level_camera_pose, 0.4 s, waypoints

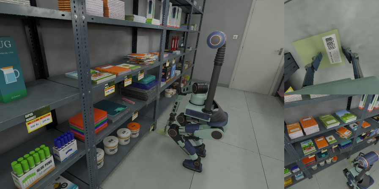R 416 1239 1750, -9 99 5, 87 11 -48, 81. Base. Camera 1263, 2 38 93, 100 -5 0
R604810688491599505587511452081 B500500500

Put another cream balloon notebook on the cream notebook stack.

R595810692491599505587511453081
